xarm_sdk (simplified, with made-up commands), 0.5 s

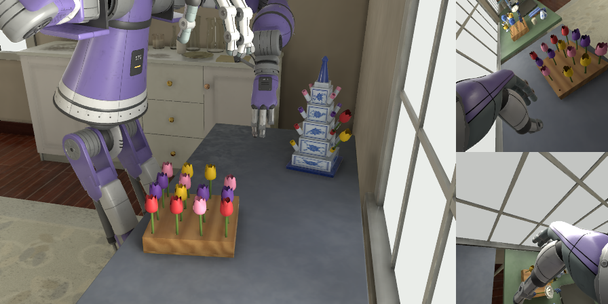R 538 -430 526, 0 0 -100, 97 -26 0, 96, tips 15 -12 123, 21 106 124, 4 106 125, -13 107 122. L 403 48 219, -4 15 -99, -38 91 16, 37, tips 15 -21 125, 24 -73 126, 6 -73 126, -10 -40 66. Base. Camera 836 -944 622, -43 81 -40, 88 47 1
right.set_servo_cartesian([538.3, -430.1, 526.3, 179.8, 0.2, 75.1])
right.set_gripper_position(850)
right.move_thumb(14.9, -12.0, 123.1)
right.move_index(21.1, 105.6, 124.2)
right.move_middle(3.9, 106.3, 125.3)
right.move_ring(-12.5, 106.7, 121.6)
left.set_servo_cartesian([402.9, 47.7, 219.3, 171.1, 1.1, -157.6])
left.set_gripper_position(330)
left.move_thumb(15.0, -20.8, 124.5)
left.move_index(24.3, -72.7, 125.5)
left.move_middle(6.0, -73.5, 125.6)
left.move_ring(-9.9, -40.0, 66.1)
base.move(0.0, 0.0, 0.0)

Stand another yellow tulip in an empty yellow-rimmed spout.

right.set_servo_cartesian([538.3, -430.1, 526.2, 179.8, 0.2, 75.1])
left.set_servo_cartesian([345.1, -13.2, 205.6, 179.4, -1.4, -177.2])
left.move_thumb(15.2, -20.2, 124.5)
left.move_index(24.2, -72.8, 125.5)
left.move_ring(-9.9, -40.0, 65.7)
base.move(0.0, -0.1, 0.0)
